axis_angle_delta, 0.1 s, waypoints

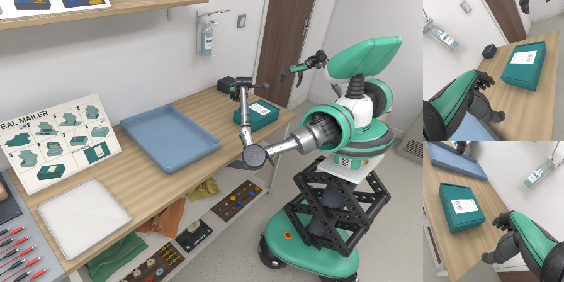R 508 -210 984, 10 9 -99, 77 62 13, 73, tips 15 2 124, 21 91 126, 4 91 126, -12 91 122, -27 91 109. L 513 222 984, 8 -8 -99, -75 65 -11, 72, tips 15 -3 124, 21 -90 125, 4 -90 125, -13 -91 121, -27 -92 108. Base. Camera -244 1136 1643, 57 -55 -61, -66 -75 5

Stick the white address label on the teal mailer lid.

done
